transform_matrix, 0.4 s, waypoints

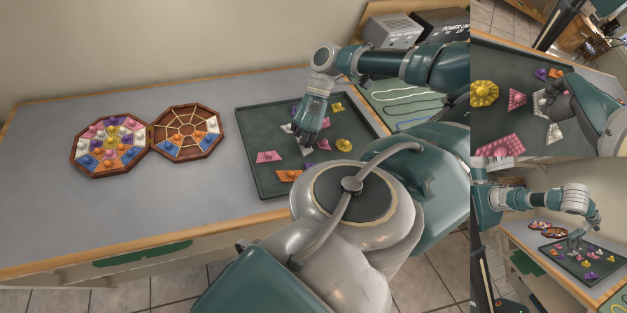R 213 -478 836, 1 0 -100, -39 92 0, 9, tips 15 32 124, 24 62 126, 6 49 123, -10 43 56, -22 42 51. Base. Head -46 57. Camera 99 -56 1343, 38 -39 -84, -72 -69 0
matrix: -0.919 -0.395 0.010 0.213 -0.395 0.919 0.000 -0.478 -0.009 -0.004 -1.000 0.836; gripper: 0.009; thumb: 0.015 0.032 0.124; index: 0.024 0.062 0.126; middle: 0.006 0.049 0.123; ring: -0.010 0.043 0.056; little: -0.022 0.042 0.051
base: 0.000 0.000 0.000
head: -0.804 0.999

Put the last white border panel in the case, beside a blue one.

matrix: -0.919 -0.395 0.010 0.213 -0.395 0.919 0.000 -0.478 -0.009 -0.004 -1.000 0.856; gripper: 0.037; thumb: 0.014 0.021 0.124; index: 0.024 0.073 0.126; middle: 0.006 0.072 0.126; ring: -0.010 0.040 0.062; little: -0.021 0.038 0.057
head: -0.803 0.998
